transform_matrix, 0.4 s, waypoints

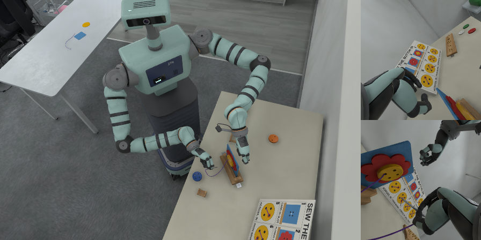R 562 -31 141, 71 -10 -70, 69 30 66, 0, tips 15 32 90, 16 44 92, 5 37 52. L 611 102 223, 17 -3 -98, -97 16 -17, 10, tips 15 -24 91, 15 -55 92, 5 -37 62. Base. Camera 878 -208 1149, -52 15 -84, 45 89 -12
right matrix: -0.142 0.688 0.712 0.562 0.951 0.295 -0.096 -0.031 -0.276 0.663 -0.696 0.141; gripper: 0.000; thumb: 0.015 0.032 0.090; index: 0.016 0.044 0.092; middle: 0.005 0.037 0.052
left matrix: -0.167 -0.971 0.170 0.611 -0.986 0.164 -0.031 0.102 0.002 -0.173 -0.985 0.223; gripper: 0.010; thumb: 0.015 -0.024 0.091; index: 0.015 -0.055 0.092; middle: 0.005 -0.037 0.062
base: 0.000 0.000 0.000

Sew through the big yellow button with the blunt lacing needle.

right matrix: 0.001 0.649 0.760 0.568 0.999 -0.033 0.027 0.001 0.043 0.760 -0.649 0.136; thumb: 0.016 0.038 0.088; index: 0.017 0.038 0.088
left matrix: -0.167 -0.971 0.170 0.610 -0.986 0.164 -0.031 0.103 0.002 -0.173 -0.985 0.222; gripper: 0.009
